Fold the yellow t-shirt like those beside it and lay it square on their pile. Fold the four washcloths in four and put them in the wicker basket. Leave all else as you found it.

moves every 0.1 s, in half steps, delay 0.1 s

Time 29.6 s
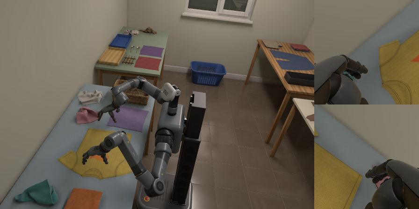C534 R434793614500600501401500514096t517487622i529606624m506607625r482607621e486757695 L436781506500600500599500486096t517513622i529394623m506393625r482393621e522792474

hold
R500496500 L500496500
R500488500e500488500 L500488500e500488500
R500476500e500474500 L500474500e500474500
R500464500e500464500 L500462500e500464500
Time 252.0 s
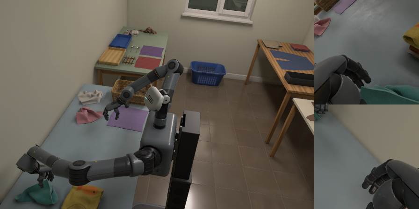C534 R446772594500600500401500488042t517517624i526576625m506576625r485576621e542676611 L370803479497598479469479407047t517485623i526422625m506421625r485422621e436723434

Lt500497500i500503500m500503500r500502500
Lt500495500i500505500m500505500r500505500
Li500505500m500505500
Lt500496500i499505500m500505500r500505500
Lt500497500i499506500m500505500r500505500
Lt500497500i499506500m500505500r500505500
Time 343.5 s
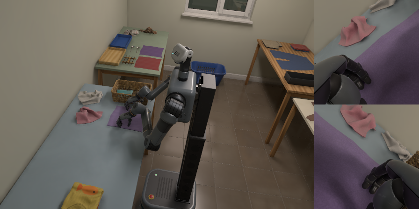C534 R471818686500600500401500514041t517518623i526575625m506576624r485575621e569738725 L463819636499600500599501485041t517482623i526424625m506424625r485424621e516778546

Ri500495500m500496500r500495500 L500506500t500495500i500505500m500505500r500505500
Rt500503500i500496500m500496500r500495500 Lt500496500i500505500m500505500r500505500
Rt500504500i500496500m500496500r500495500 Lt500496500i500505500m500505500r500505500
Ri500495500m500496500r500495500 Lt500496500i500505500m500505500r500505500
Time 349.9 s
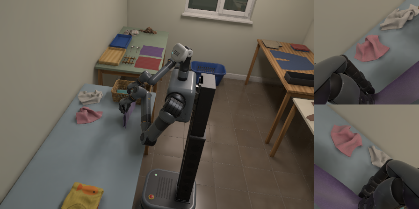C534 R471784686501600500401501515000t516537625i524552625m506553625r487548621e567706731 L463785636500600500599500485000t516465624i524448625m506448625r487452621e510775553

hold
hold
hold
hold
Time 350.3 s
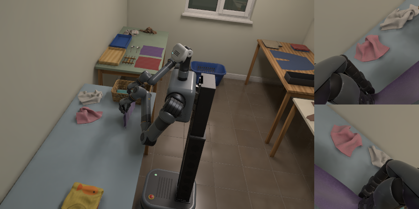C534 R471784686501600500401501515000t516537625i524552625m506553625r487548621e567706731 L463785636500600500599500485000t516465624i524448625m506448625r487452621e510775553

hold
hold
hold
hold
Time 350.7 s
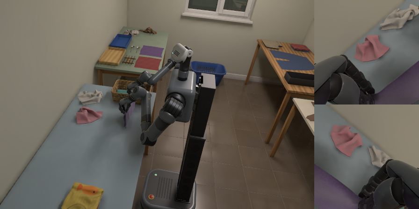C534 R471784686501600500401501515000t516537625i524552625m506553625r487548621e567706731 L463785636500600500599500485000t516465624i524448625m506448625r487452621e510775553

hold
R490506499500502497500 L491506495498498496500
R480514495500500494500 L483514492498498493500
R471522492498500490500 L474522492498500490500e483494492
R466526492498500487500 L469528492498502487500e467486485
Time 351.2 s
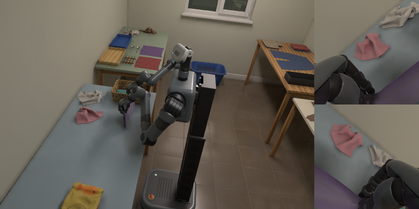C534 R469786686503600500401503515000t516537625i524552625m506553625r487548621e564715731 L461787635504600499599496486000t516465624i524448625m506448625r487452621e508774553

R460528493498500484500 L462530491498500484500e460480484
R456530494498500484500 L459532491497500483500e457476487
R453534497497500483500 L455534496498500482500e452470487
R452536498497500483500 L450536497498500482500e456470494
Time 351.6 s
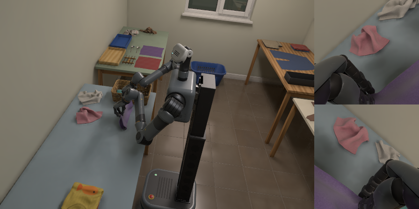C534 R460793684515599498402515515000t516537625i524552625m506553625r487548621e552728729 L453793633515599497598485486000t516465624i524448625m506448625r487452621e499769550

R451538503497500483500 L448536503498500482500e462472505
R451538506498500484500 L449538504498500484500e459468508
R452538507498500484500 L451540506498500484500e465470514
R454538508498500487500 L452540504500500486500e468470516
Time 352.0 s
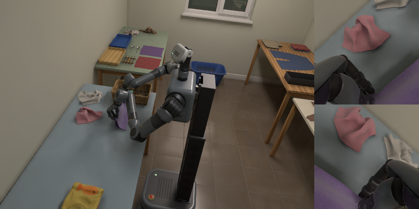C534 R450801684528596496405528514000t516537625i524552625m506553625r487548621e539736724 L442801634528596495595472487000t516465624i524448625m506448625r487452621e491763552

R456536508500500489500 L455538507500500489500e468468516
R458534507498502490500 L458536504498500490500e474472522
R462532505498502490500 L463534504498500490500e482480527
R468530505500500492500 L466530504500500492500
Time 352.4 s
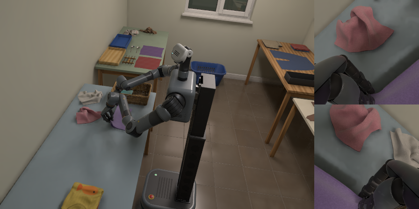C534 R441809686537593495408537514000t516537625i524552625m506553625r487548621e528741718 L433809635537593494592463488000t516465624i524448625m506448624r487452621e485757557

R473524505498500493500 L472526504500500492500
R479518505498500496500 L477520503500500494500
R489510503 L489512503
hold
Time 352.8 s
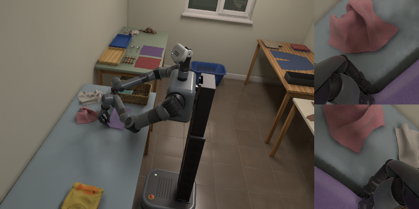C534 R435814686542591494410542513000t516536625i524552625m506553625r487548621e523743714 L428814636542591494590458488000t516465624i524448625m506448624r487452621e484754562

L501500499
hold
hold
hold
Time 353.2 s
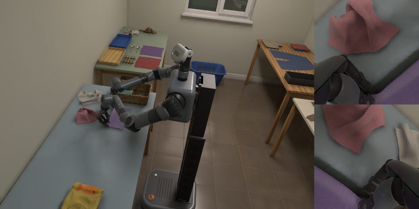C534 R435814686541591494410542513000t516536625i524552625m506553625r487548621e523743714 L428814636542591494590458488000t516465624i524448625m506448624r487452621e484754562

hold
L500500497
hold
hold
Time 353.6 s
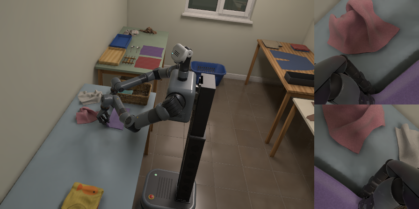C534 R435814686541591494410542513000t516536625i524552625m506553625r487548621e523743714 L427814635542591494590458488000t516465624i524448625m506448624r487452621e484754562

hold
R499500501t504530487i499484493m500493496r500503501 Lt504470487i499517493m500506497r500498500
Rt502510495i500501499m500507499r499511501 L500500500t503487494i500500499m500495499r499493500
Rt500486499i502519501m500520501r498527501 Lt501507499i502484501m500483501r498481502
Rt500476499i503526499m500523500r497528500 L499500499t501514499i502481500m500486500r498479501
R500500500t500474500i503528499m500518500 Lt501517500i502480498m500486500r499486500
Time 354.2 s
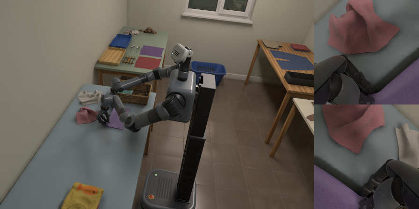C534 R435814687541591494410542513016t517532623i525563626m506566625r486566622e523743714 L427815635542591494590458488010t517466623i525441626m506438625r486439622e484754562

Rt500486500i501513499m500510499r499509499 Lt500510500i501489498r499493498
Rt500496500 Li500496499m500495500r500496499
Ri500498500
Rt500501500
